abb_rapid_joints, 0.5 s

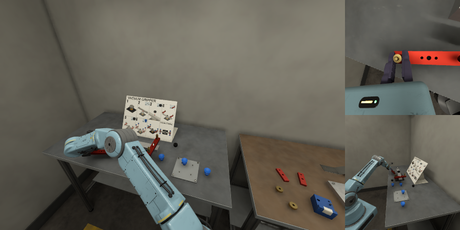R joints -3 62 31 64 114 -60 107, 807 141 62, 61 -30 -73, -44 -90 0, 14. Torso joints 501. Base. Camera 12 129 664, 68 -54 -50, -62 -79 0
MoveAbsJ [-3.3,61.8,31.5,63.9,114.2,-59.8,106.7], vmax, fine, tool0;
g_MoveTo 13.8;
Set_torso [500.6];
Set_base [0.0,0.0,0.0];

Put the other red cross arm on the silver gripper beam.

MoveAbsJ [0.3,50.2,32.9,81.1,96.9,-49.1,110.9], vmax, fine, tool0;
g_MoveTo 0.5;
